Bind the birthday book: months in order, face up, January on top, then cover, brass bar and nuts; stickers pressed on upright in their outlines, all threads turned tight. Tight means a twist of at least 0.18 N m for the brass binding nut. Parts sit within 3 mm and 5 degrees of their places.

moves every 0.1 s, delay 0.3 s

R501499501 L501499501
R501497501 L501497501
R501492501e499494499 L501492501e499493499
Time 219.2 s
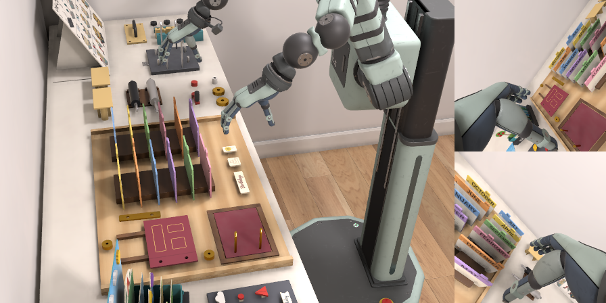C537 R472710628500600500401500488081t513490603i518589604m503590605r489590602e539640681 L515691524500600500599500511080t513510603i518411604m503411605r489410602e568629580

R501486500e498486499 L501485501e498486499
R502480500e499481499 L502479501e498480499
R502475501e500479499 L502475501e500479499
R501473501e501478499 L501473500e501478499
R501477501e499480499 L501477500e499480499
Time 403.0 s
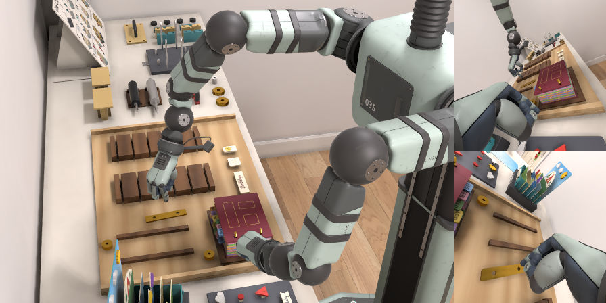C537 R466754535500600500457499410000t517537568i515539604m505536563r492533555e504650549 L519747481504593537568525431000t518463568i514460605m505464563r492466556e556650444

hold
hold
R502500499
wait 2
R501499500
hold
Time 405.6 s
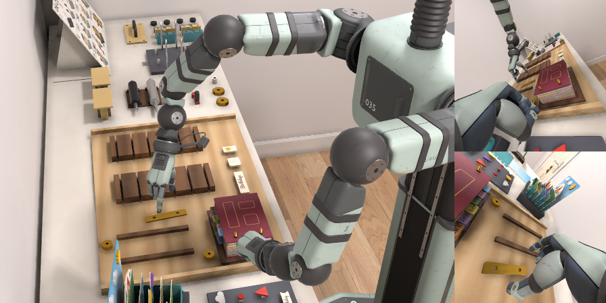C537 R466756536500600500476500403040t513503600i513575602m505536563r492533555e502655553 L519747481504593537568525431000t518463568i514460605m505464563r492466556e556650444

R502505502500484500500t501505500i500499500
R501505502500484500500t500506498i501493498m500500498r500501499
R501505501500486500500t500499499i500498499m500500499r500501500
R501502501500492500500t500501499i501495499
R502500501500497500500m500500501r500500501
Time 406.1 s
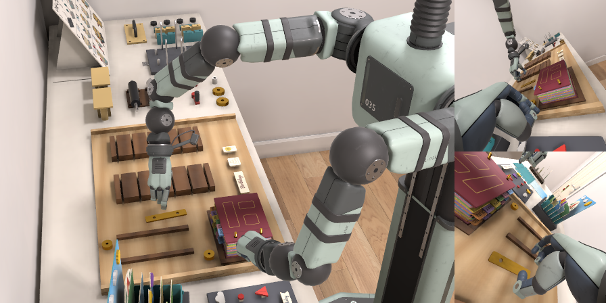C537 R466760537500600500509500400022t514516591i513566592m505536562r492534555e500665558 L519747481504593537568525431000t518463568i514460605m505464563r492466556e556650444

Ri500497500
R502499499t501510498i502489497m500500498r500500498
Rt500501500i500500501m501500500r500499500
R501500499500499500500
R502508497500494500500i499506502m500500501r500500501
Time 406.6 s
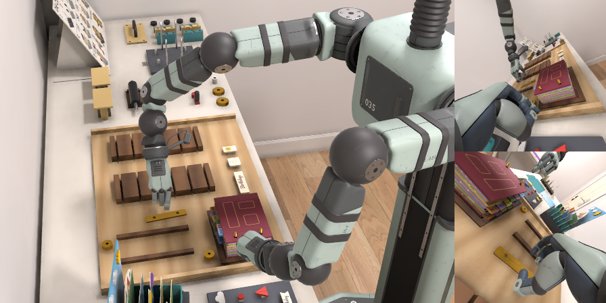C537 R465761537500600500516500401016t514518590i514559591m505536562r492534555e500667560 L519747481504593537568525431000t518463568i514460605m505464563r492466556e556650444

R502516495500489500500
R501519497500491500500
R502518499500495501500
R502514500
R502509500
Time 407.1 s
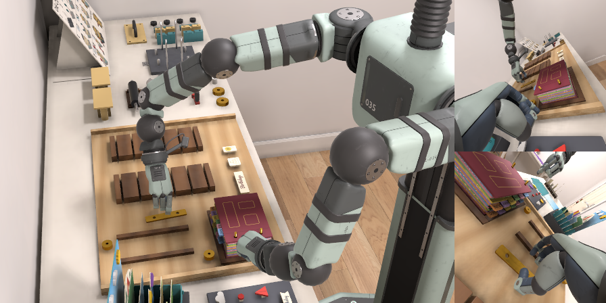C537 R465765536501600500527500404018t514518590i514561592m505536562r492534555e501678564 L519747481504593537568525431000t518463568i514460605m505464563r492466556e556650444

R503504500
hold
hold
Rt500501500i500498500
Rt501505500i500495500
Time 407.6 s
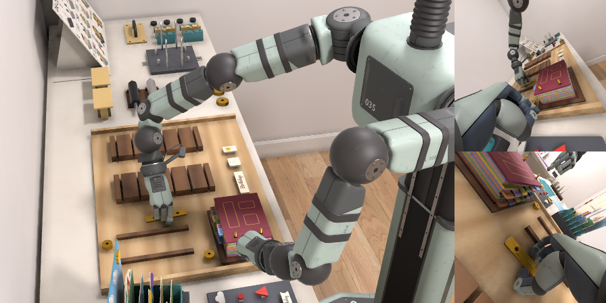C537 R465771536500600500529500404018t514518590i514561591m505536562r492534555e503685568 L519747481504593537568525431000t518463568i514460605m505464563r492466556e556650444

hold
R503499501500500500500
Ri500495500
Rt500501500
Rt500502500i500496500
Rt500503500i500496500
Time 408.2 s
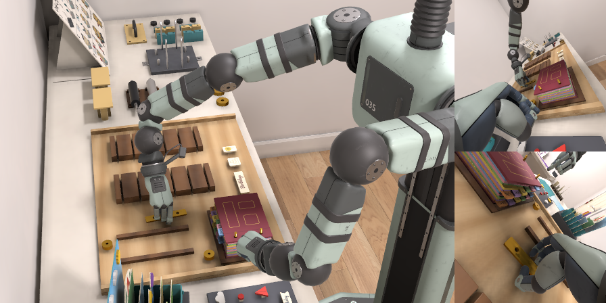C537 R465772536500600500529500404011t514523590i514556591m505536562r492534555e503685568 L519747481504593537568525431000t518463568i514460605m505464563r492466556e556650444

Rt500502500i500498500
Rt500500499i500498499
Rt500502498i500497498m500500498r500500497
Rt500502499m500500497
Rt501504499i501496499
Rm500500497r500500498
Rt500503499m500500497r500500498
